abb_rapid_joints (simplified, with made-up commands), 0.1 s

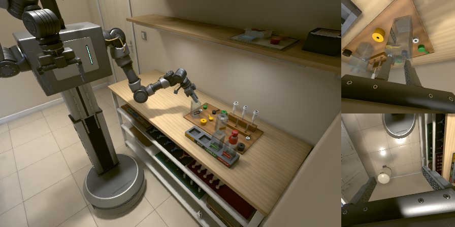R joints 153 13 -121 124 -42 43 -158, 373 -103 510, 0 0 -100, 0 100 0, 110. L joints 13 6 54 110 -39 -89 26, 437 595 154, 41 37 -83, -68 74 0, 31. Torso joints 929. Base. Camera 1085 -205 819, -60 52 -61, 67 74 -2
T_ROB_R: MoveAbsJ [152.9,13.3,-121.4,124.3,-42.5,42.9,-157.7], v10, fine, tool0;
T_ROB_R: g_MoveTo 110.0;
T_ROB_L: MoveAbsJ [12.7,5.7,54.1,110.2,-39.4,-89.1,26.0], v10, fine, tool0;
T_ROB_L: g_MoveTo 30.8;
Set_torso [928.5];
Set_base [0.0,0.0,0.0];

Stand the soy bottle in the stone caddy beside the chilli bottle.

T_ROB_R: MoveAbsJ [152.9,13.4,-121.5,124.4,-42.5,42.8,-157.8], v10, fine, tool0;
T_ROB_L: MoveAbsJ [15.8,3.4,56.7,114.0,-41.1,-90.9,20.3], v200, fine, tool0;
T_ROB_L: g_MoveTo 23.8;
Set_base [0.1,0.0,0.0];
